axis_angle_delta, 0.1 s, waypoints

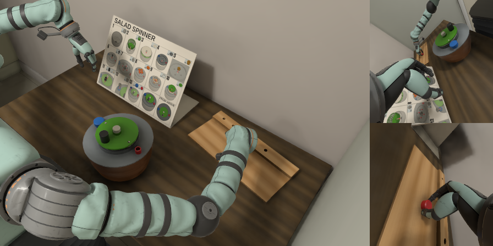R 638 -311 22, 20 -16 -97, 64 77 0, 12, tips 13 21 104, 13 54 105, 6 37 56. L 465 206 225, 0 0 -100, -17 99 0, 24, tips 13 -14 104, 13 -64 105, 6 -36 62. Base. Camera -8 -572 878, 54 40 -74, 62 -78 3

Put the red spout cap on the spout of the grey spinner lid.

right position: -0.7 0.5 2.3; rotation: 0.00 0.01 1.00 5.0; gripper: 0.0; thumb: 0.1 1.1 -0.3; index: 0.2 -1.0 -0.3; middle: 0.0 0.0 -0.2
left position: 0.0 0.0 0.0; rotation: 0.84 -0.36 -0.42 0.3; gripper: 2.4; thumb: 0.0 0.1 0.0; index: 0.0 -0.1 0.0; middle: 0.0 0.0 0.0
base: 0.0 0.0 0.0
